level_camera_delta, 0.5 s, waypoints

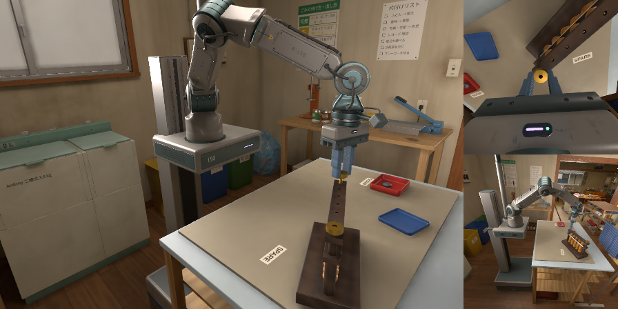R 262 280 641, 0 100 0, -88 0 -47, 27. Base. Camera 489, -1 33 94, 100 4 0

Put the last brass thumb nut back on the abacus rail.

R500513499500501500484 B500500500
